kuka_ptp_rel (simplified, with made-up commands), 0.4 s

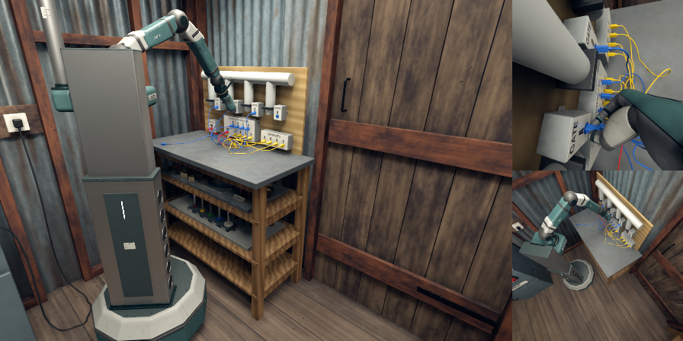R joints 42 54 90 4 129, 584 -443 1066, 87 -15 -48, -49 -39 -78, 0, tips 12 37 123, 16 58 126, 7 45 63. Torso joints 859. Base. Camera -1179 -460 1325, 93 -7 -35, -7 -100 1

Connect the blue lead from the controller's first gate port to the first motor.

PTP_REL {A1 0.47, A2 -2.20, A3 3.59, A4 -1.46, A5 -0.39}
GRIP(14.8)
SET_thumb({thumb_x 0.0, thumb_y -20.1, thumb_z 2.2})
SET_index({index_x -2.1, index_y 20.9, index_z 2.4})
SET_middle({middle_x 0.0, middle_y -1.0, middle_z 5.1})
SET_base({forward 0.1, left 0.0, turn_left 0.05})
